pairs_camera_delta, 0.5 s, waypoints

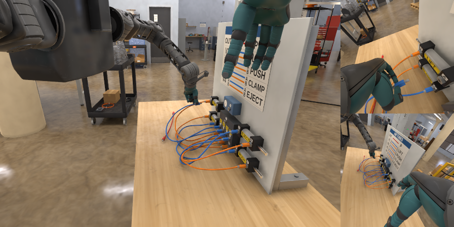R 123 -83 362, -15 87 47, 60 -31 74, 96, tips 15 -12 123, 21 106 124, 4 106 125, -13 107 122. L 144 -45 1167, 28 94 20, 21 14 -97, 2, tips 18 -34 106, 19 -58 108, 7 -45 62, -10 -44 56. Base. Camera 575, 0 -92 -38

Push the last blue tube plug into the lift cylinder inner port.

R: position x=+0 y=+0 z=+1 rotation rx=-0.3 ry=-0.4 rz=-0.7 thumb thumb_x=+0 thumb_y=+0 thumb_z=+0 | L: position x=+50 y=+21 z=-4 rotation rx=-1.0 ry=+4.6 rz=+1.9 grip=-2 thumb thumb_x=+2 thumb_y=-11 thumb_z=-6 index index_x=+2 index_y=+11 index_z=-6 middle middle_x=+0 middle_y=+0 middle_z=+0 ring ring_x=-1 ring_y=+0 ring_z=-1 | base forward=+0 left=+0 turn_left=+0.0
